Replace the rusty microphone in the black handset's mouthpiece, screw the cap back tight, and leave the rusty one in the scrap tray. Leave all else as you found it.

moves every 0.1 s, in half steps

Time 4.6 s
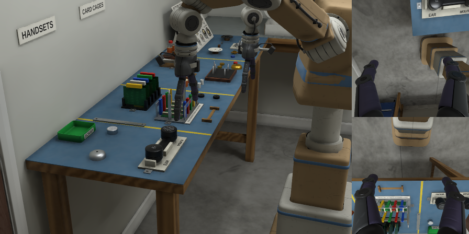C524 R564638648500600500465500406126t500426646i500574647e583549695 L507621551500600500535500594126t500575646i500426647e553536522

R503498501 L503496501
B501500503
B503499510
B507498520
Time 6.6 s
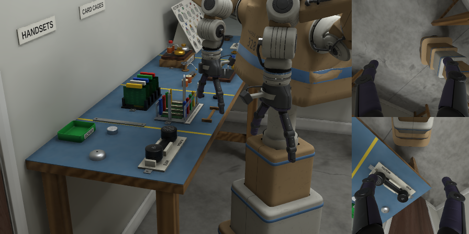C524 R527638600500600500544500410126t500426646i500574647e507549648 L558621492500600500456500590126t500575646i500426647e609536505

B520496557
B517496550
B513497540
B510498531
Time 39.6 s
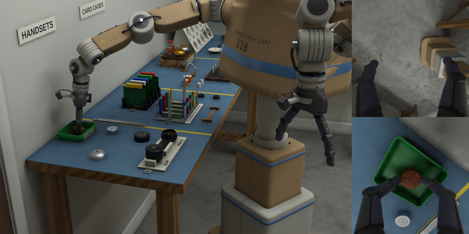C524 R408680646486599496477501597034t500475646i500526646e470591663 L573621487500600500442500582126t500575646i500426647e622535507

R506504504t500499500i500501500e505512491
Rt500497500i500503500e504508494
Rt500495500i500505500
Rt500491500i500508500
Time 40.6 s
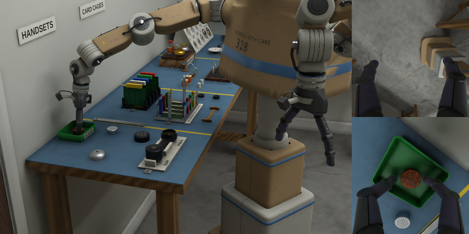C524 R408681646486599496477501597051t500465646i500534647e471592662 L573621487500600500442500582126t500575646i500426647e622535507

hold
hold
R506478504
R508458503
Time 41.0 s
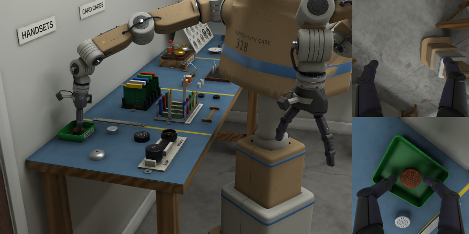C524 R408679646485599496477501597051t500465646i500534647e470590663 L573621486500600500442500582126t500575646i500426647e622535507

R516440506501498497500
R529434506503494497500t500497500i500503500
R554448508504490494500
R578468511504484489500
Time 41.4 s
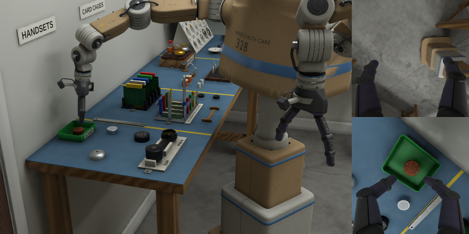C524 R413668646487599497473500596055t500464646i500535646e467578674 L573621486500600500442500582126t500575646i500426647e622535507

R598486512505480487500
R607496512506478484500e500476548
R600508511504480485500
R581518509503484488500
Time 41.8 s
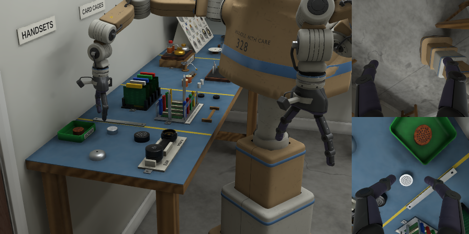C524 R432667648496600499460499591057t500463646i500536646e467573687 L573621487500600500442500582126t500575646i500426647e622535507

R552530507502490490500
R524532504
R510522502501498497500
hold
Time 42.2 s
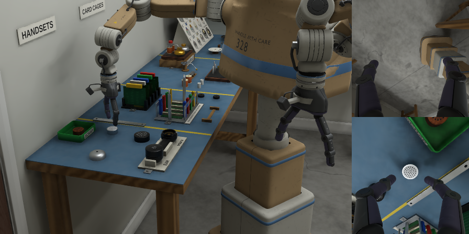C524 R439673649500600500455500589057t500463646i500536646e467575687 L572621487500600500442500582126t500575646i500426647e622535507

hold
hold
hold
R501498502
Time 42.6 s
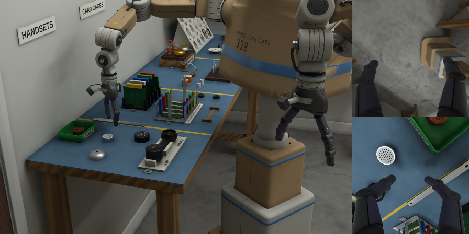C524 R439673649500600500455500589057t500463646i500536646e467575687 L573621487500600500442500582126t500575646i500426647e622535507

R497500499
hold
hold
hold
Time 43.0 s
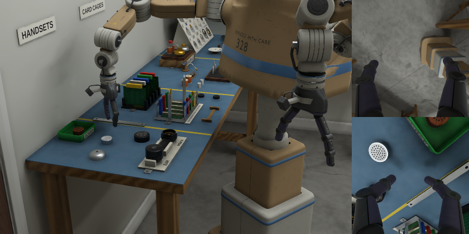C524 R439673649500600500455500589057t500463646i500536646e467576687 L573621487500600500442500582126t500575646i500426647e622535507

R501496488500502500500
R498496472500504500500
R496498449500506500500
R494498434500510500500
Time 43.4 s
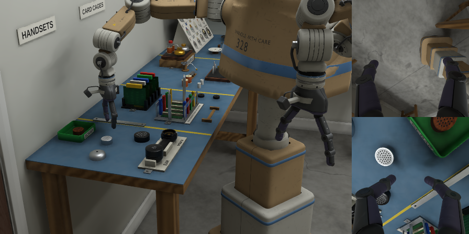C524 R438673643500600500457500591057t500463646i500536646e466576681 L573621487500600500442500582126t500575646i500426647e622535507

R495500432500510500500
R496502438498508501500
R498516457498506501500
R501532478
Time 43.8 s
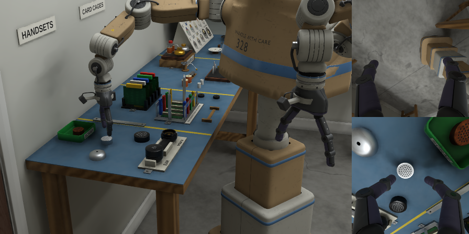C524 R437675630501600500463500593057t500463646i500536646e468579668 L573621486500600500442500582126t500575646i500426647e622535507

R502534495
R501528502t500506500i500494500
R502516504t500512500i500488500
R502508504t500512500i500488500
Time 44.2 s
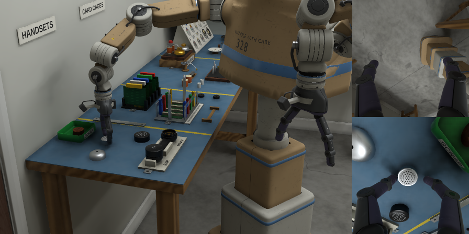C524 R437681629501600500463500593048t500467646i500532647e469584665 L573621486500600500442500582126t500575646i500426647e622535507

Rt500504500i500488500
Rt500503500i500495499
Rt500507498i500489497
Rt500514496i500483494
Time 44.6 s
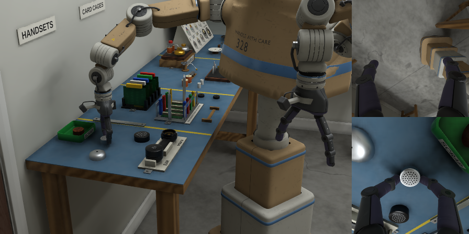C524 R437682629500600500463500593035t500473646i500525646e469584665 L573621486500600500442500582126t500575646i500426647e622535507

R503494503i500482494
R503478503t500514496i500481494
R503460503
R508436503500498500500
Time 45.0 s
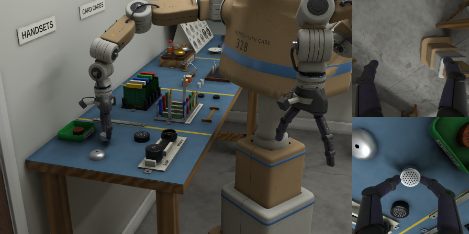C524 R437677629500600500463500593033t500474646i500525646e468581666 L573621486500600500442500582126t500575646i500426647e622535507

R517424503500492500500
R538434500500480500500
R559456499500468500500
R586474496502452499500
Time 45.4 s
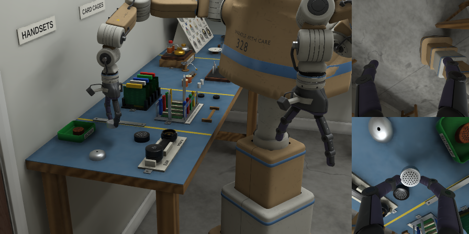C524 R445665629499600500448500585033t500474646i500525646e467572673 L573621487500600500442500582126t500575646i500426647e622535507

R603484494502442499500
R613490492501436497500
R614490494499436498500
R614490494499436498500
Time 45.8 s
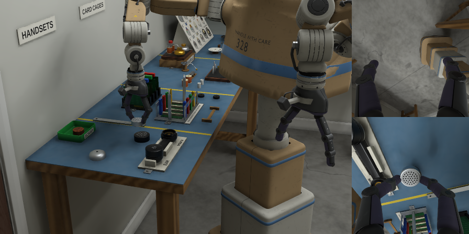C524 R468663627499600500416499554033t500474646i500525646e467569675 L573621486500600500442500582126t500575646i500426647e622535507

R612490495501436497500
R605490494501440497500
R594492494501446497500e509488456
R571494496501460497500
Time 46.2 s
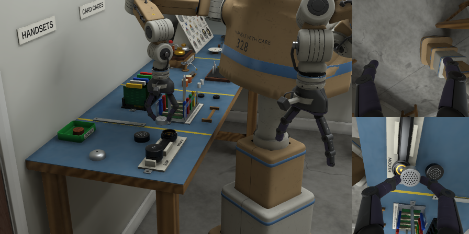C524 R488662626499600500401499516033t500474646i500525646e468567669 L573621486500600500442500582126t500575646i500426647e622535507

R550496499501472497500
R527496501499486498500
hold
hold
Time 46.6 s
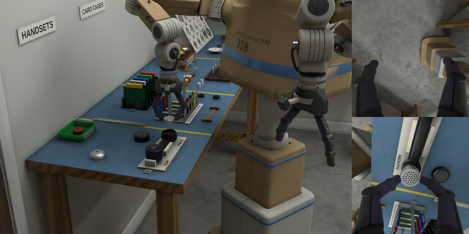C524 R493661625500600500400500507033t500474646i500525646e469566666 L573621486500600500442500582126t500575646i500426647e622535507

hold
hold
hold
R498514505
R498530510
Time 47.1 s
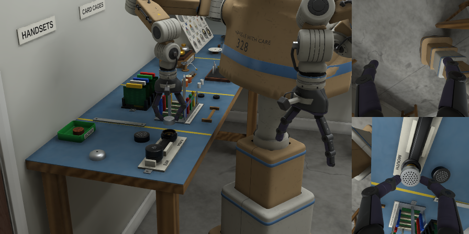C524 R493662626500600500400500507033t500474646i500525646e469567666 L573621486500600500442500582126t500575646i500426647e622535507

R498540510
R499540507
R500532504
R502524504t500510497i500485495
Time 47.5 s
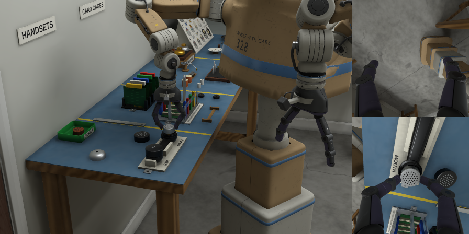C524 R492671627500600500400500507033t500474646i500525646e468573665 L573621486500600500442500582126t500575646i500426647e622535507

R502512504t500503499i500495499
R502506504t500499500i500501500
Rt500497500i500503500
R501502502t500495500i500505500
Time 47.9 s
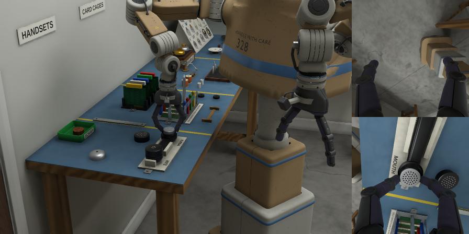C524 R493672627500600500400500507037t500472646i500526646e468575665 L573621486500600500442500582126t500575646i500426647e622535507

Rt500489500i500512501
Rt500491500i500512501
Rt500495500i500507500
hold
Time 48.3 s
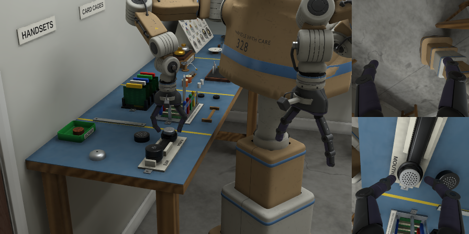C524 R492673626500600500400500507057t500463646i500537647e468575665 L573621486500600500442500582126t500575646i500426647e622535507

hold
R500496504
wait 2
R502498504
hold
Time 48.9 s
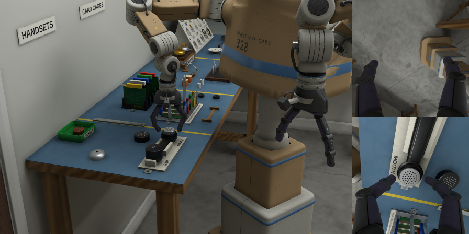C524 R492673627500600500400500507057t500463646i500537646e468575665 L573621486500600500442500582126t500575646i500426647e622535507

R500490504500502500500
R497474503500504500500
R487466506500518500500
R472470511500540500500
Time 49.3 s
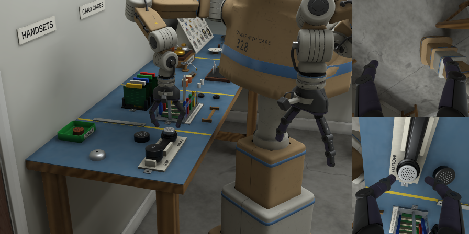C524 R491668627500600500401500516057t500463646i500537646e468572667 L573621486500600500442500582126t500575646i500426647e622535507

R455480516500564500500t500492500i500508500
R440492523500582500500
R432496525500594500500
R432498525500596500500e496500539
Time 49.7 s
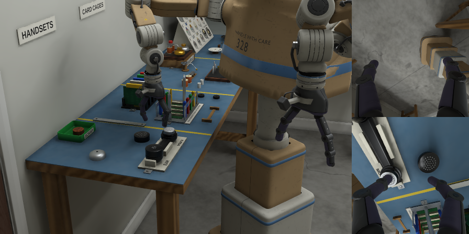C524 R478667631501600500427501569071t500455646i500544646e467572676 L573621486500600500442500582126t500575646i500426647e622535507

R436502523501592502500
R447508520501578502500
R465520514501554502500
R479528507499530503500
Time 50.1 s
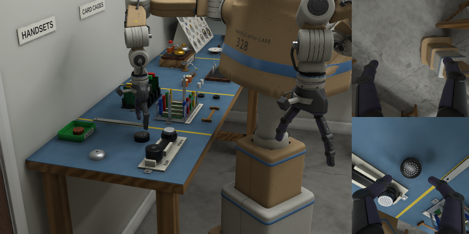C524 R468670634500600501469500595072t500455646i500544646e467574681 L573621487500600500442500582126t500575646i500426647e622535507

R494526505498512501500
R499512503
hold
hold
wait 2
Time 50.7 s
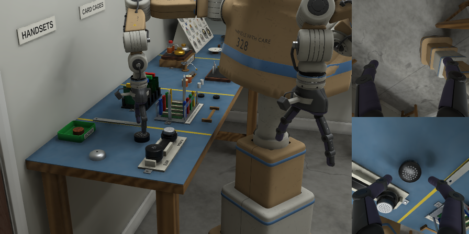C524 R467673634500600500471500596072t500455646i500544646e466576681 L573621486500600500442500582126t500575646i500426647e622535507

hold
R503498501
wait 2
R501498502
hold
R501500502
R501510502
R501524502
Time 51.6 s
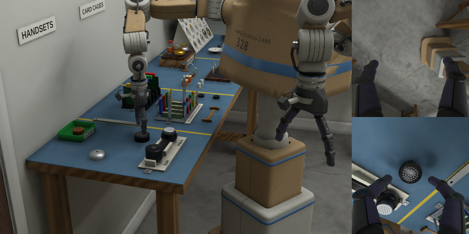C524 R467674634500600500471500596072t500455646i500544646e466577681 L573621486500600500442500582126t500575646i500426647e622535507

R503534501
R503538503t500506500i500494500
R502532504t500512500i500488500
R502522504t500512500i500488500
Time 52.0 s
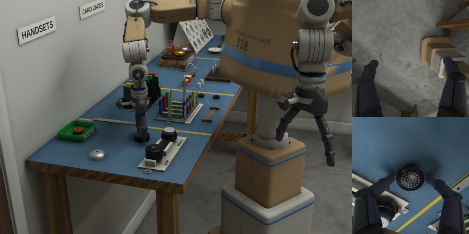C524 R467682634500600500471500596058t500463646i500537646e467581679 L573621486500600500442500582126t500575646i500426647e622535507

R501510502t500511500i500488500
R501502502t500505499i500491499
Rt500514497i500478495
Rt500523493i500465488
R501496502t500524493i500465488
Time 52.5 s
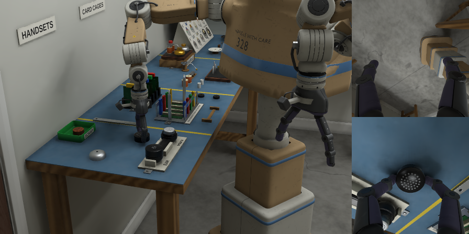C524 R467683634500600500471500596050t500466646i500534646e467582679 L573621486500600500442500582126t500575646i500426647e622535507

R501482502t500526492i500463487
R501462502
R503436501500498500500
R505420502500494500500
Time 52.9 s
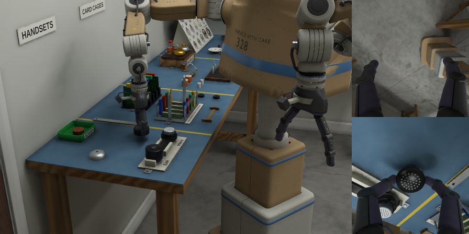C524 R467674634500600500470500595050t500467645i500534646e467578681 L573621486500600500442500582126t500575646i500426647e622535507

R513426499500480500500
R522446496502464499500
R535468490502440499500e503470477
R544488486500424500500
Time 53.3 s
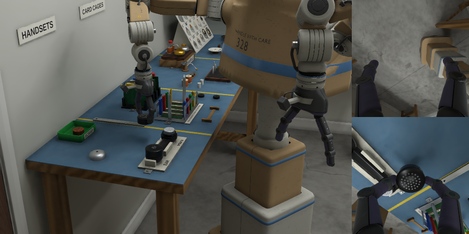C524 R473664632500600500441500581050t500467645i500534646e467570680 L573621487500600500442500582126t500575646i500426647e622535507

R552496483500412500500
R554498484500410500500
R554498484500406500500
R552498485500408500500
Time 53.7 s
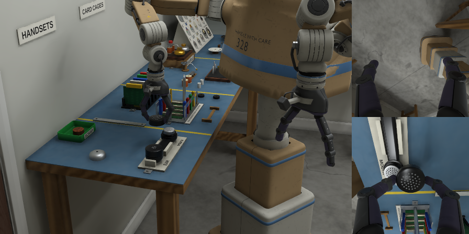C524 R483664629500600500404500529050t500467645i500534646e467569674 L573621486500600500442500582126t500575646i500426647e622535507

R551498486500412500500
R547498487499420498500
R535500490501440497500
R524500495500460500500
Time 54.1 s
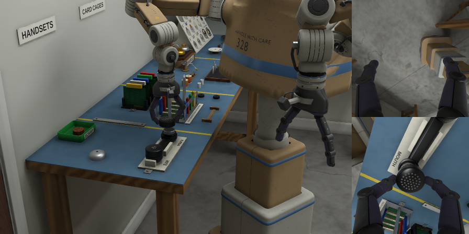C524 R492664626500600500402500478050t500467645i500534646e469568666 L573621486500600500442500582126t500575646i500426647e622535507

R511500499500480500500
hold
hold
hold
hold
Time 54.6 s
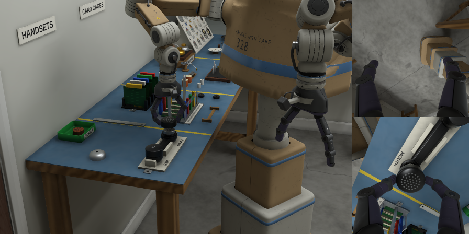C524 R492665625500600500404500473050t500467645i500534646e469568665 L573621486500600500442500582126t500575646i500426647e622535507

hold
R502498504
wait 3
R502508504500494500500
R502518504500490500500
R500526504500490500500e502514490
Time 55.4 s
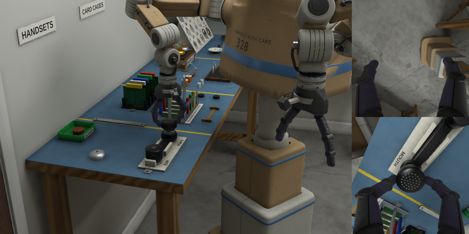C524 R493667626500600500405500470050t500467645i500534646e469570665 L573621486500600500442500582126t500575646i500426647e622535507

R499528503
R502524504498496501500
R502518504
R502510504
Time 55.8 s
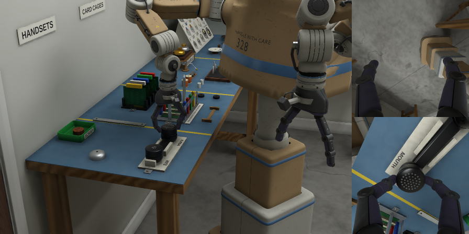C524 R493672626500600500406500466050t500467645i500534646e469573664 L573621486500600500442500582126t500575646i500426647e622535507

hold
hold
R499500503500528500500
R499500503500560500500
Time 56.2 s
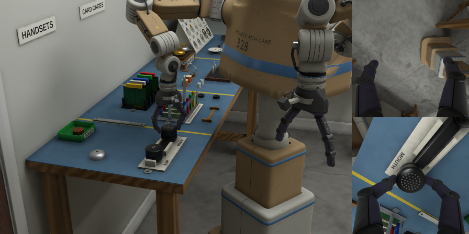C524 R493672626500600500404500472050t500467645i500534646e469573664 L573621486500600500442500582126t500575646i500426647e622535507

R500500504500588500500
R502500504500602500500
R500500504500610500500
R502500504500614500500
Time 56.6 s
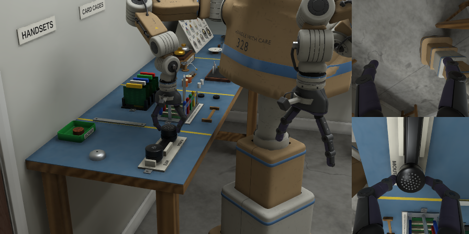C524 R493672626500600500408500539050t500467645i500534646e468576665 L573621486500600500442500582126t500575646i500426647e622535507

R502500504500616500500e499510503
R502500504500616500500
R502500504500614500500
R502500504500614500500
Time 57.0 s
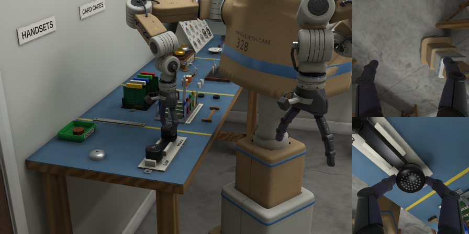C524 R493672626500600500464500593050t500467645i500534646e468578666 L573621486500600500442500582126t500575646i500426647e622535507

R502500504500614500500
R502500504500614500500e500492496
R502500504500614500500
R502500504500614500500
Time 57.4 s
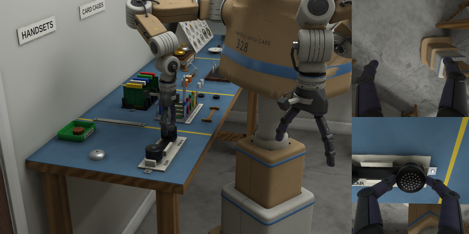C524 R492672626500600500541500591050t500467645i500534646e468578666 L573621486500600500442500582126t500575646i500426647e622536507

R502500504500616500500e500506500
R502500504500616500500
R502500504500612500500e501492493
R502500504500614500500
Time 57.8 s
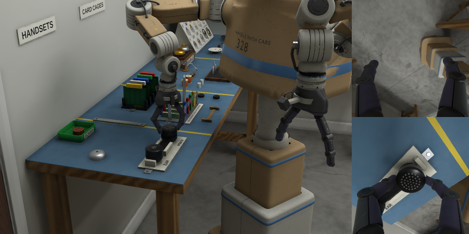C524 R492673626500600500594500534050t500467645i500534646e468579666 L573621486500600500442500582126t500575646i500426647e622535507

R502500504500614500500
R502500504499612498500
R502500504500614500500e501500497
R502500504500616500500e501488493
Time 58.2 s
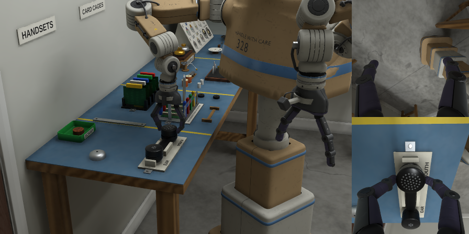C524 R493673626500600500590500456050t500467645i500534646e468579666 L573621486500600500442500582126t500575646i500426647e622535507

R501502502500614500500
R501500502500614500500
R501500502500612500500
R500500504500612500500e501496497
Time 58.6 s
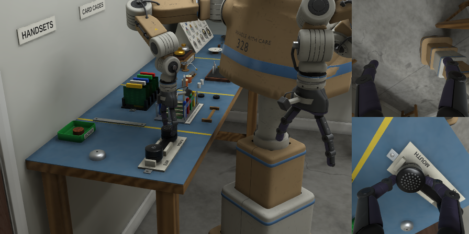C524 R493673626500600500529500404050t500467645i500534646e468580666 L573621486500600500442500582126t500575646i500426647e622535507

R499500503500610500500e500486496
R499500503500608500500
R502500504500600500500
R502500504500586500500t500519495i500472492
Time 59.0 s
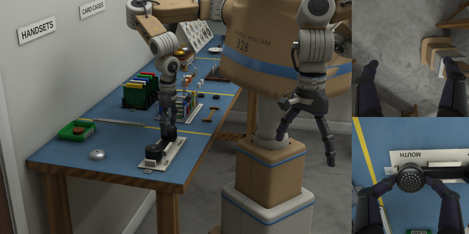C524 R493673626500600500456500410050t500467645i500534646e468579666 L573621486500600500442500582126t500575646i500426647e622535507

R502500504500554500500t500506499i500490499
Rt500499500i500501500
Rt500497500i500503500
Rt500495500i500504500
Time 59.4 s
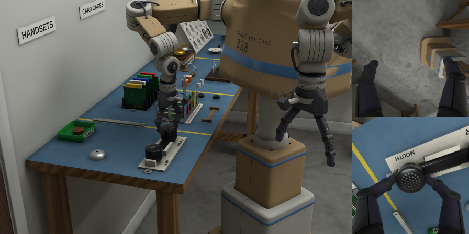C524 R493673626500600500436500423054t500465645i500536646e468580666 L573621486500600500442500582126t500575646i500426647e622535507

Rt500494500i500505500
hold
Ri500502500
R501498502498492501500t500499501
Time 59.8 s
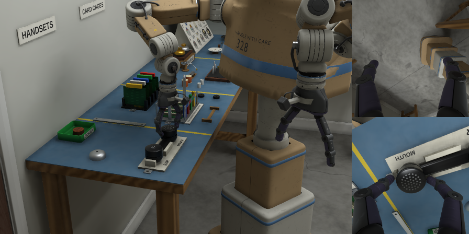C524 R493673626500600500436501423064t500459645i500540646e468580666 L573621486500600500442500582126t500575646i500426647e622535507

R501498502498456501500e501492497
R501498502500416500500
R499496503500394500500
R502498504500390500500
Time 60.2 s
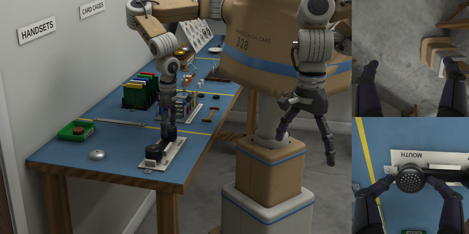C524 R493673626500600500480500402065t500459646i500540646e468579666 L573621486500600500442500582126t500575646i500426647e622535506

R502496504500388500500e501486493
R502498504500390500500
R499498503500392500500
R501498502500388500500e501488493
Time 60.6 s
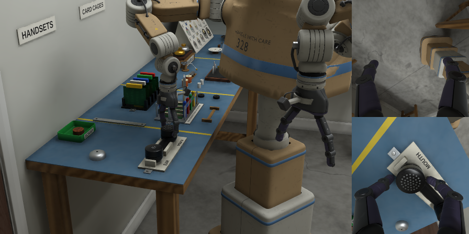C524 R493673626500600500555500417065t500459646i500540646e468577665 L573621486500600500442500582126t500575646i500426647e622535507

R501498502500390500500
R502496504500392500500
R502496504500390500500e503486492
R502498504500390500500
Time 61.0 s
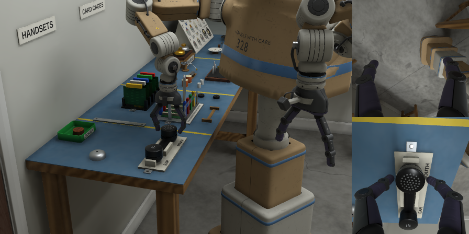C524 R493673626500600500598500479065t500459646i500540646e469574664 L573621486500600500442500582126t500575646i500426647e622535507

R501498502500388500500
R501498502500392500500
R501498502500392500500e504486489
R502498504500390500500
